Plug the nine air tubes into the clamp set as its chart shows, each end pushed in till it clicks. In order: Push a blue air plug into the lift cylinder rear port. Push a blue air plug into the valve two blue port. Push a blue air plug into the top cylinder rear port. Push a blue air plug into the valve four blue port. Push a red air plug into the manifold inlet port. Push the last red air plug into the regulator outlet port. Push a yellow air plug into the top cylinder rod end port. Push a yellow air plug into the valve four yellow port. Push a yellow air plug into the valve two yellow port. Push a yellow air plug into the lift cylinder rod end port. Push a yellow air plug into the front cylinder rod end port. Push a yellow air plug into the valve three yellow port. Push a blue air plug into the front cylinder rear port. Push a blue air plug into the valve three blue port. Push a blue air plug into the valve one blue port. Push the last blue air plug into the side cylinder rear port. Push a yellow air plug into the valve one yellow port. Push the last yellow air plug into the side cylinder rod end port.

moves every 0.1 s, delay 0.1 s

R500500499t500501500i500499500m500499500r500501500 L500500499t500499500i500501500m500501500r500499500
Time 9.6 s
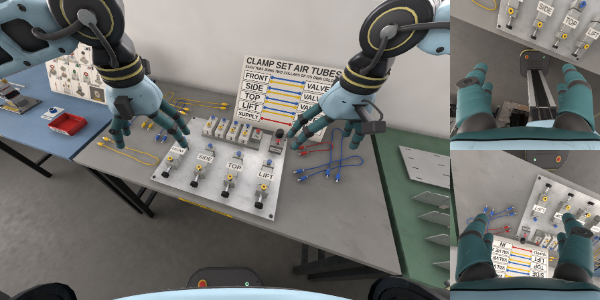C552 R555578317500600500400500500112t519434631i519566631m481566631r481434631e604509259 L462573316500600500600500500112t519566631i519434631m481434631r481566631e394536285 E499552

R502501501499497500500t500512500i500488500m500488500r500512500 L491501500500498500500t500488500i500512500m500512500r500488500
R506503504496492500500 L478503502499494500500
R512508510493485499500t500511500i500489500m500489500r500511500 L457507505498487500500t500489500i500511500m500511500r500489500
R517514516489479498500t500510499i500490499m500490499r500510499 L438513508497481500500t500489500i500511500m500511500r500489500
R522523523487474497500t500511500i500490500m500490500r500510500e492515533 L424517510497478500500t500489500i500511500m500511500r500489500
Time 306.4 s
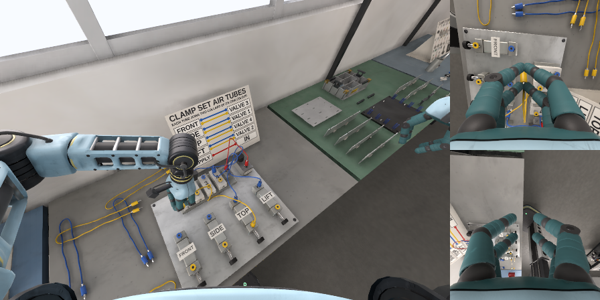C552 R635598330488599492556500417025t519480631i519521631m481520631r481479631e621551260 L468636309484598489444501583000t519504633i519493634m481490633r481504632e404566295 E499552

L537501552515510478500
L533503548515510477500
L530505545514510476500e498507497
L526508540514510476500
L523511536512510476500
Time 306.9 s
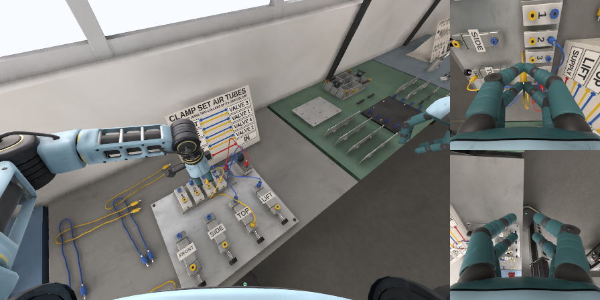C552 R635598330488599492556500417025t519480631i519521631m481520631r481479631e621551260 L482637328513599506455501589000t519504633i519493634m481490633r481504632e405568295 E499552

L519519530510508481500
L515525523507505487500
L510527514504502493500
L504524506
L501516501
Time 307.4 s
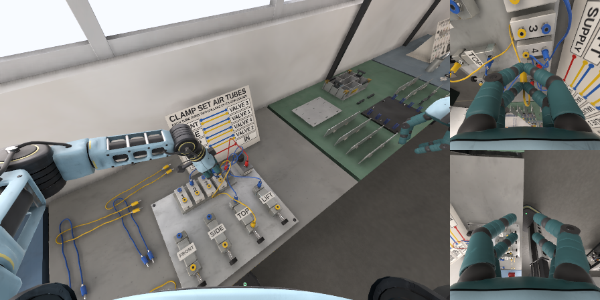C552 R635598330488599492556500417025t519480631i519521631m481520631r481479631e621551260 L490646338534593513464500593000t519504633i519493634m481490633r481504632e407574294 E499552

hold
hold
hold
hold
hold
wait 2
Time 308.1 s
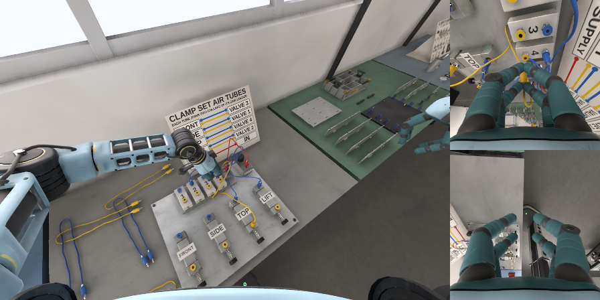C552 R635598330488599492556500417025t519480631i519521631m481520631r481479631e621551260 L490649339535593514463500593000t519504633i519493634m481490633r481504632e407576294 E499552

hold
hold
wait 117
L498508500502500500500
L497516501504500500500
L497520501504500500500
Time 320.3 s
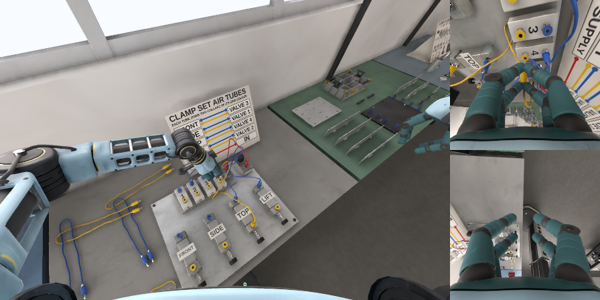C552 R635598330488599492556500417025t519480631i519521631m481520631r481479631e621551260 L490650339534593514463499593000t519504633i519493634m481490633r481504632e408577294 E499552

L498518500
L499514499
L499511499
L499509499
L499507499
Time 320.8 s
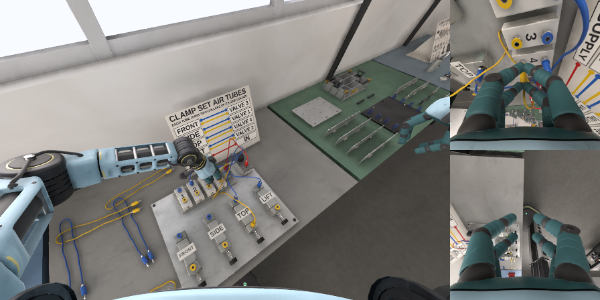C552 R635598330488599492556500417025t519480631i519521631m481520631r481479631e621551260 L490657340534592517464497593000t519504633i519493634m481490633r481504632e409580293 E499552

L499505499
hold
hold
hold
hold
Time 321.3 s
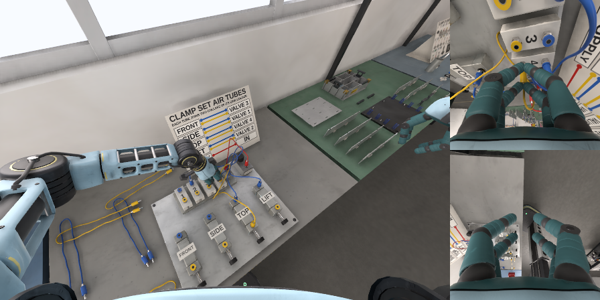C552 R635598330488599492556500417025t519480631i519521631m481520631r481479631e621551261 L490658340535592517464496593000t519504633i519493634m481490633r481504632e409581293 E499552

hold
hold
L499506498
L499511498
L499516498
L498518498
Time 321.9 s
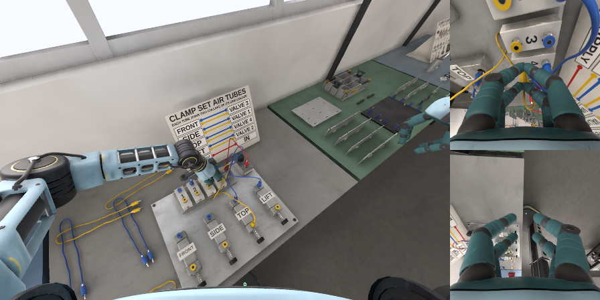C552 R635598330488599492556500417025t519480631i519521631m481520631r481479631e621551261 L490660340535592518463496593000t519504633i519493634m481490633r481504632e409582293 E499552

L498516498
L498512499
L499506499
L499501499
L499500499t500496497i500509495m500508496r500495497
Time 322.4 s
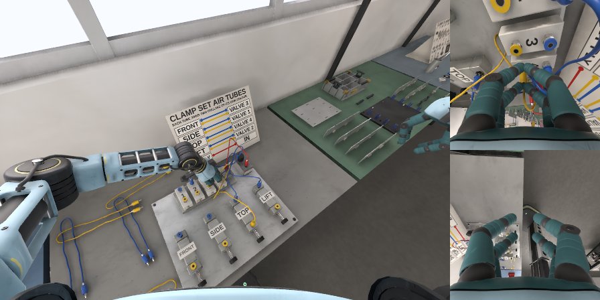C552 R635598331488599492556500417025t519480631i519521631m481520631r481479631e621551262 L490661341536591518463496593000t519504633i519493634m481490632r481504632e410583294 E499552

Lt500506498i500498497m500500498r500505499
Lt500512499i500491498m500494499r500513500
Lt500511499i500490498m500493499r500514500
Lt500508500m500492499r500513500
Lm500495500r500510500
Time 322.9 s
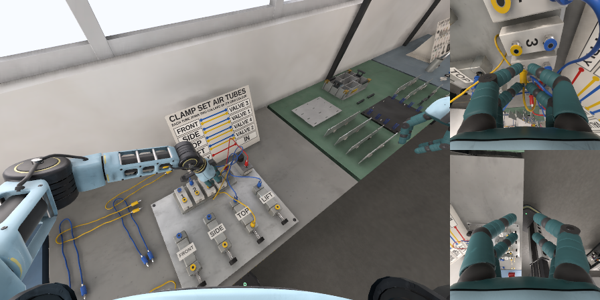C552 R635598330488599492556500417025t519480631i519521631m481520631r481479631e621551260 L490661340535592517464496593010t519514631i519488631m481486631r481512631e410582293 E499552

Lm500498500
hold
Lm500501500
Lr500501500
Lr500499500
hold
Lr500498500
Lr500498500
L497493498t500502500i500498500m500498500r500500499
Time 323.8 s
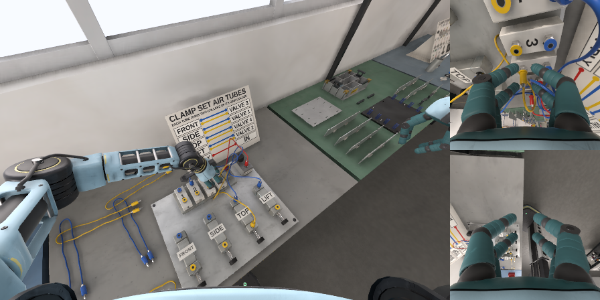C552 R635598330488599492556500417025t519480631i519521631m481520631r481479631e621551260 L490661340534592517464496593018t519517631i519483631m481483631r481519631e410582293 E499552

L494481496r500501500e490488500
L486467488499500503500r500501500
L475456475497499508500
L465455461493499514500t500510500i500490500m500491500r500509500
L458462451490498521500m500491500
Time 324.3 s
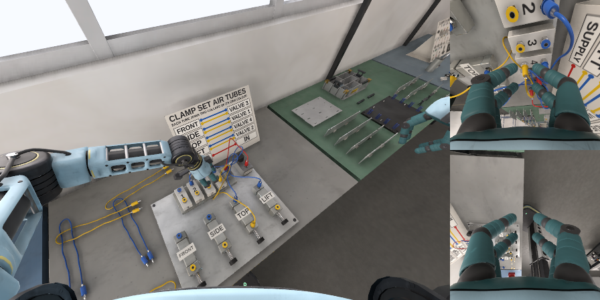C552 R635598330488599492556500417025t519480631i519521631m481520631r481479631e621551260 L485650335530594516463496593022t519519631i519481631m481481631r481520631e404577292 E499552

L455473444488498525500t500508500i500492500r500507500
L453481440487498526500
L451487438488498524500e486484492
L449490437488498523500
L446493438488498523500
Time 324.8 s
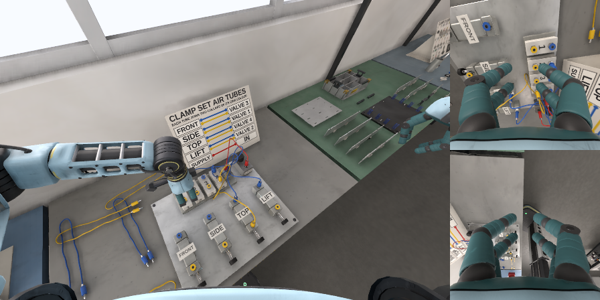C552 R635598330488599492556500417025t519480631i519521631m481520631r481479631e621551260 L463640310495600502461497592040t519528631i519472631m481472631r481528631e394567288 E499552

L443496441488498523500
L439500446487498525500
L436504451486498526500
L434509454485497527500
L434513454486497527500e491505487
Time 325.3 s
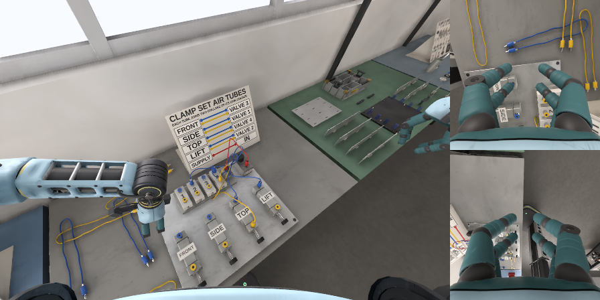C552 R635598330488599492556500417025t519480631i519521631m481520631r481479631e621551261 L440640290466593487459498591040t519528631i519472631m481472631r481528631e388566282 E499552

L437516451486497526500
L442518445487498524500
L448519440488498522500
L455520434490498520500
L461519430491499518500
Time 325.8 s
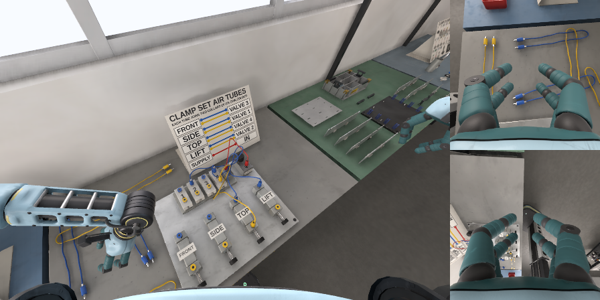C552 R635598330488599492556500417025t519480631i519521631m481520631r481479631e622551261 L415646269438573470456500590040t519528631i519472631m481472631r481528631e383568275 E499552

L466518426491499516500
L470518424491499515500e501522489
L472520424492498515500e505525492
L475524430493498514500
L477529441493498512500
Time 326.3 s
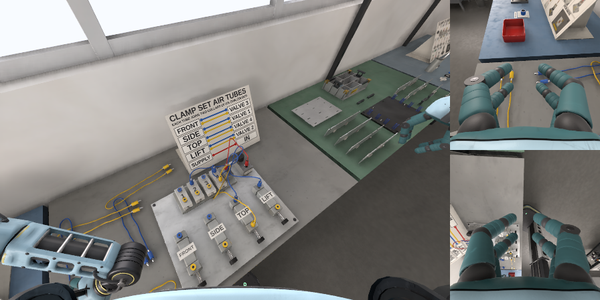C552 R635598330488599492556500417025t519480631i519521631m481520631r481479631e622551261 L401654239424553461454500589040t519528631i519472631m481472631r481528631e383577269 E499552

L481532457495499509500
L488532475e510525492
L494526488e506517491
hold
hold
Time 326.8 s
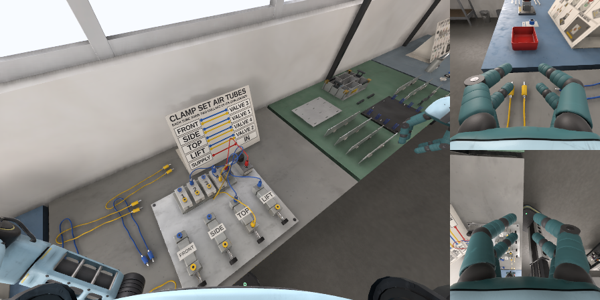C552 R635598330488599492556500417025t519480631i519521631m481520631r481479631e622551261 L395666225420542458453500588040t519528631i519472631m481472631r481528631e388590266 E499552

L499502499500500499500
hold
hold
L499504499t500494500i500506500m500506500r500495500
L500508499t500497499i500504499m500504499r500496499
L500511500t500487496i500520494m500519494r500481494
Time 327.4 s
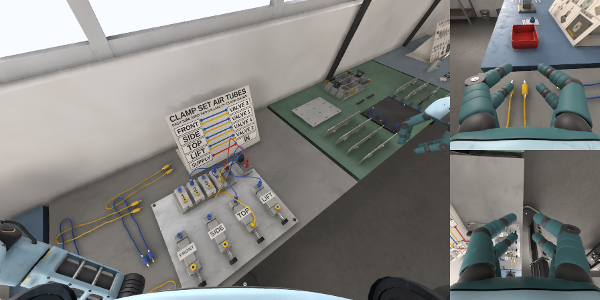C552 R635598330488599492556500417025t519480631i519521631m481520631r481479631e622551261 L395667225420542458453500588036t519526631i519474631m481474631r481526631e387590266 E499552

L500512500t500495500i500505500m500505500r500496500
L500512500i500503501r500498501
L500513500t500499502i500499503m500499503r500501503
L500517499t500495498i500508498m500507498r500493498
L500522499t500483493i500525489m500525489r500475489
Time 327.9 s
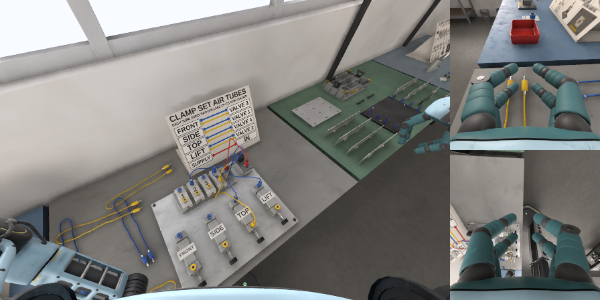C552 R635598330488599492556500417025t519480631i519521631m481520631r481479631e621551261 L395672226420542458453500588020t519519631i519482631m481482631r481519631e390593266 E499552

L499523499t500496499i500506498m500506498r500495498
L500520499t500492498i500511496m500512496r500489496
L500514500t500508504i500487505m500489505r500511505
hold
L499504499m500488504
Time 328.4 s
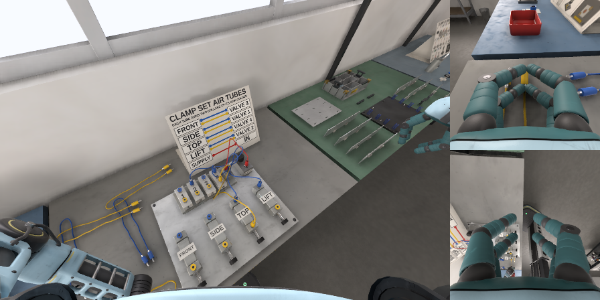C552 R635598330488599492556500417025t519480631i519521631m481520631r481479631e621551261 L395680226420542458453500588004t519512629i519492628m481492628r481510628e394598266 E499552

L499502499m500491503e498501497
Lm500493502
Lm500493502r500505501
Lm500492502r500505501
Lr500505502
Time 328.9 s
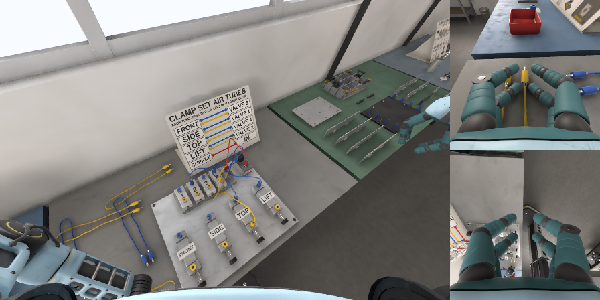C552 R635598330488599492556500417025t519480631i519521631m481520631r481479631e621551261 L395680226420542458453500588017t519517631i519483631m481486630r481515630e394598266 E499552

Lt500495500i500504500m500502501r500498501
hold
Lt500495500r500496500
Lt500495500i500504500m500505500r500495500
Lt500495500i500504500m500506500r500494500
Lt500495500i500504500
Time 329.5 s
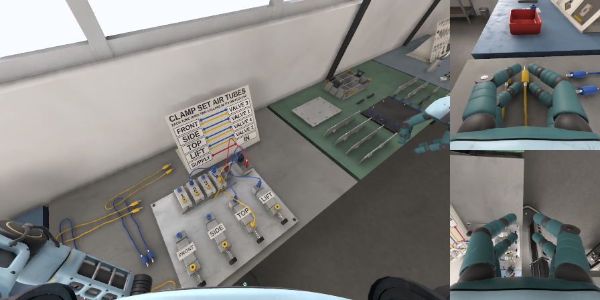C552 R635598330488599492556500417025t519480631i519521631m481520631r481479631e621551261 L395680226420542458453500588006t519510631i519488631m481486632r481514631e393598266 E499552

Lt500495500i500504500m500506499r500494499
Li500504500m500507499r500493499
Li500504500m500507499
Lt500495500i500505500m500507499r500494500
L497500500i500505500m500507499r500495500
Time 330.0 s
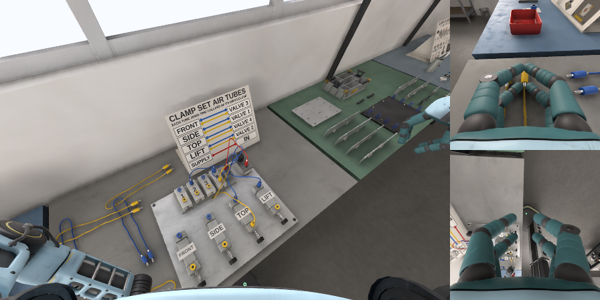C552 R635598330488599492556500417025t519480631i519521631m481520631r481479631e621551261 L395680226420542458453500588000t519506631i519492631m481489632r481508631e393598266 E499552

L497495500i500506500m500508499r500494500
L497488500t500496499i500508499r500493499
L498479499t500496498i500505498m500506498r500495498
L500479499t500491496i500511495m500513494r500489495
L500485498t500487494i500518491m500519491r500482491
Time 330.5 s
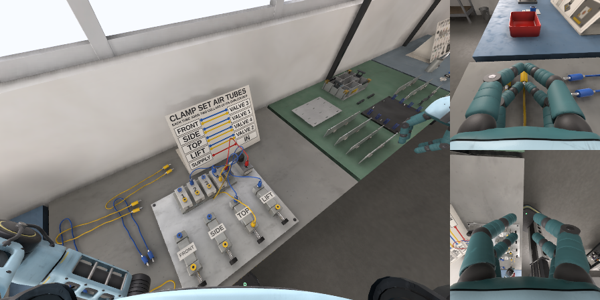C552 R635598330488599492556500417025t519480631i519521631m481520631r481479631e622551261 L395676226420543458453500588000t519505633i519492633m481490634r481507633e392596266 E499552

Lt500483491i500524487m500525486r500476487
Lm500525486
hold
Lm500525486
Lr500477487
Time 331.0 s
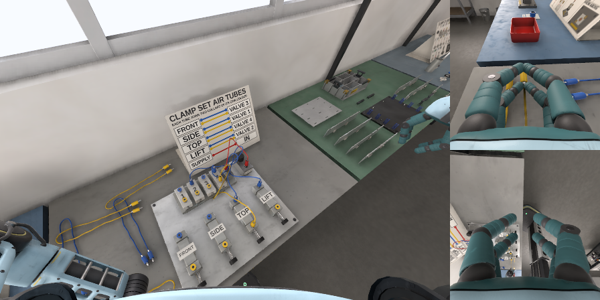C552 R635598330488599492556500417025t519480631i519521631m481520631r481479631e622551261 L395673226420543458453500588000t519503632i519492633m481491633r481507633e390594265 E499552

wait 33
Lr500477487
hold
hold
hold
hold
hold
hold
hold
hold
hold
hold
hold
hold
hold
L499493499
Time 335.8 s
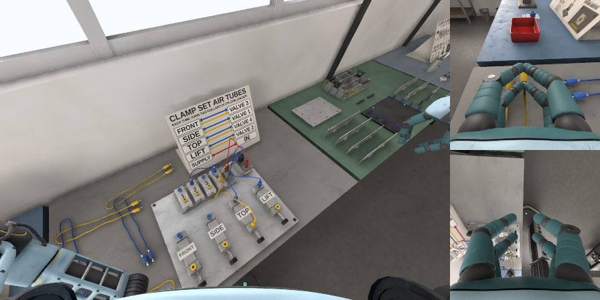C552 R635598330488599492556500417025t519480631i519521631m481520631r481479631e621551261 L395673226420542458453500588000t519503632i519492633m481491633r481506633e390594265 E499552

L500482500
L502464503
L504451508
L508449522501500498500
L512455537502500496500
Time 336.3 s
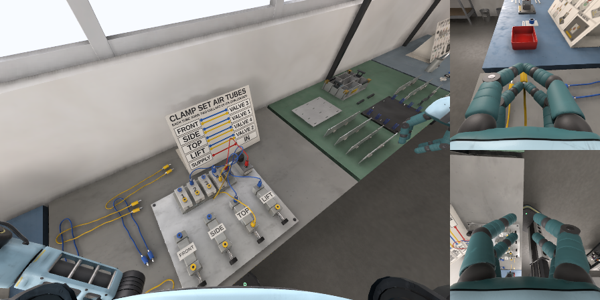C552 R635598330488599492556500417025t519480631i519521631m481520631r481479631e622551261 L397659229421544458453500588000t519503632i519492633m481491633r481506632e384585264 E499552

L515466551504501493500
L515475559505501491500
L516480562506501490500
L516483564506501489500e498479513
L518484563507501487500e500480513
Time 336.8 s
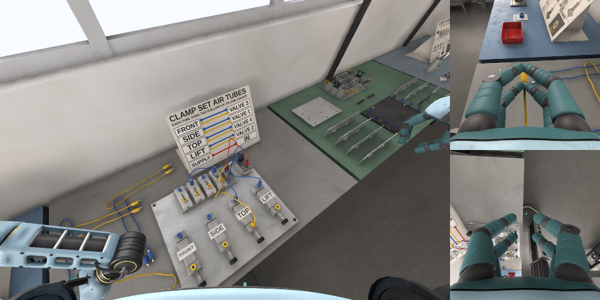C552 R635598330488599492556500417025t519480631i519521631m481520631r481479631e621551261 L403649249426555461454500589000t519503632i519492633m481491633r481506632e380577266 E499552

L520484563508501486500e501480514
L524484560509501484500t500485493i500523488m500523488r500480489
L528483557510501482500t500490495i500517492m500516492r500486493
L534484553512501479500t500492496i500513494m500512494r500489495
L539484550513502478500
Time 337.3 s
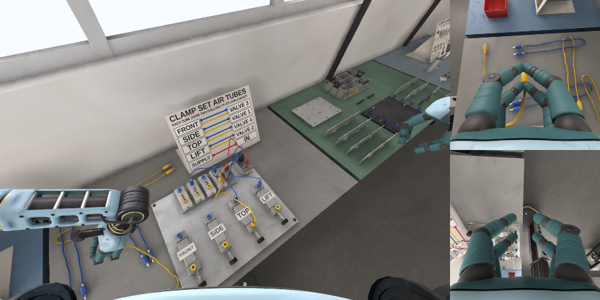C552 R635598330488599492556500417025t519480631i519521631m481520631r481479631e622551261 L414642275441574469454501589000t519503632i519492633m481492633r481505632e381569270 E499552

L542486545513502476500
L545488541513502476500
L546491536513501475500
L546493532513501475500
L544496529513501475500
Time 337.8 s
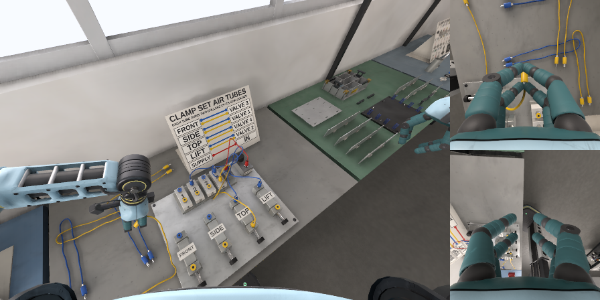C552 R635598330488599492556500417025t519480631i519521631m481520631r481479631e621551261 L435638294472595486457500590000t519503632i519492633m481491633r481505632e382565274 E499552

L543498528513501474500
L541501529513501474500
L539503531513501474500e499501498
L536504535513501474500
L534506538512501474500
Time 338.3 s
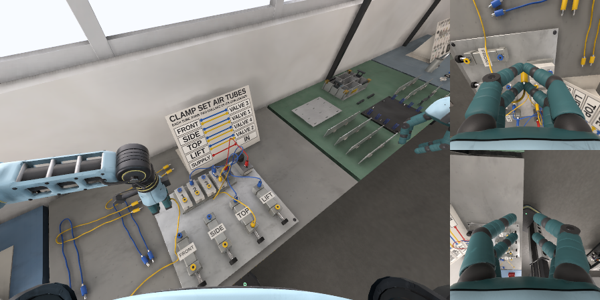C552 R635598330488599492556500417025t519480631i519521631m481520631r481479631e622551261 L453638308507600503458500591000t519503632i519492633m481491633r481505632e382565274 E499552

L531509539512501474500
L527513538512501475500
L522520532510501481500
L517525524507500487500
L510527514
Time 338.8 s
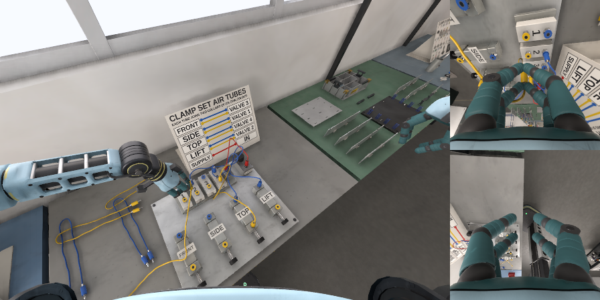C552 R635598330488599492556500417025t519480631i519521631m481520631r481479631e622551261 L465642322535592515460500592000t519503632i519492633m481491633r481505632e383569274 E499552

L505524506
L501516501
hold
L499503498
hold
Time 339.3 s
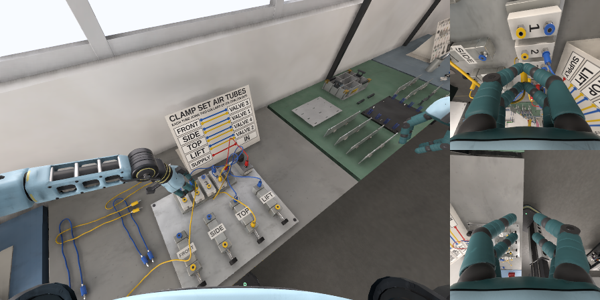C552 R635598330488599492556500417025t519480631i519521631m481520631r481479631e622551260 L467650325539591517459500591000t519503632i519492633m481491633r481505632e386573276 E499552

hold
hold
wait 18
L499500499
L498506499501500502500
L497512499502500503500
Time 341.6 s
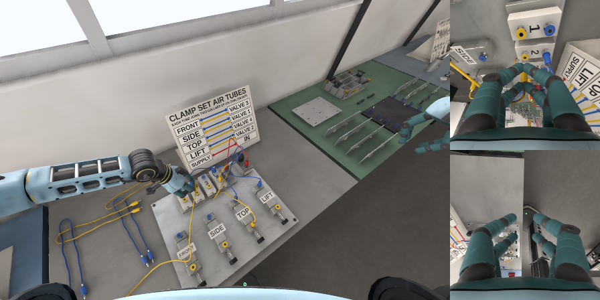C552 R635598330488599492556500417025t519480631i519521631m481520631r481479631e622551260 L467650325538591517459500591000t519503632i519492633m481491633r481505632e386573276 E499552

L497516498502500503500
L498515499
L499513499
L499511499
L499509499e503501503
